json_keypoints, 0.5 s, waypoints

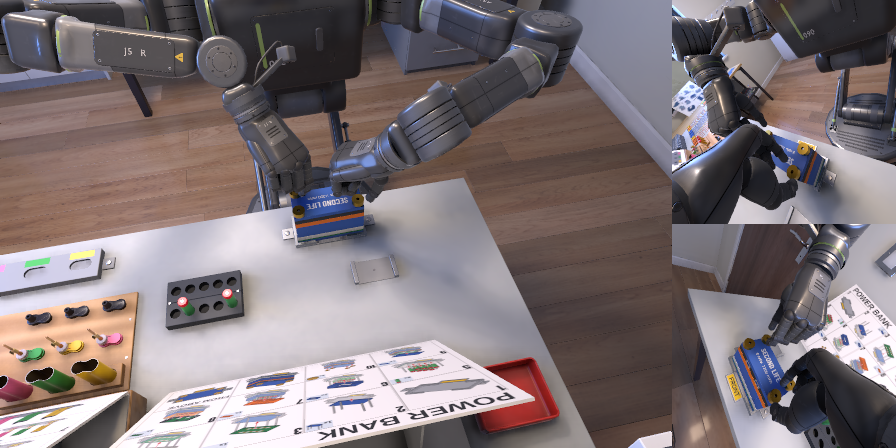R 414 -52 120, 0 0 -100, 83 55 0, 14, tips 16 26 124, 15 68 126, 7 43 74, -10 40 66, -21 39 60. L 455 53 121, 0 0 -100, 60 80 0, 15, tips 15 -26 124, 15 -68 125, 6 -43 74, -10 -41 66, -21 -39 60. Base. Camera 899 -53 669, -57 8 -82, 19 98 -3
{"right": {"points": [413.7, -51.7, 239.7, 399.2, -61.8, 119.7, 427.9, -42.7, 119.6], "thumb": [15.6, 26.1, 124.0], "index": [15.4, 67.8, 125.6], "middle": [6.6, 43.3, 73.7], "ring": [-9.9, 40.3, 65.8], "little": [-21.2, 38.7, 59.5]}, "left": {"points": [455.2, 53.8, 240.7, 465.5, 67.4, 120.6, 444.9, 39.6, 120.7], "thumb": [15.0, -26.0, 124.0], "index": [15.3, -68.0, 124.9], "middle": [6.3, -43.3, 74.1], "ring": [-9.8, -40.5, 65.9], "little": [-21.5, -39.2, 59.5]}, "base": [0.0, 0.0, 0.000]}

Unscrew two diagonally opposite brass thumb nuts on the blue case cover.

{"right": {"points": [413.9, -51.8, 238.7, 398.3, -44.2, 118.7, 429.8, -58.7, 118.7], "thumb": [15.9, 26.5, 124.0], "index": [15.3, 67.7, 125.6], "middle": [6.6, 43.4, 73.9], "ring": [-10.0, 40.2, 65.7], "little": [-20.9, 38.8, 59.6]}, "left": {"points": [454.8, 52.4, 238.7, 472.7, 51.1, 118.8, 437.8, 53.8, 118.6], "thumb": [14.8, -25.9, 124.0], "index": [15.1, -67.6, 124.9], "middle": [6.2, -43.7, 73.5], "ring": [-9.8, -40.5, 66.0], "little": [-21.3, -39.3, 59.6]}}
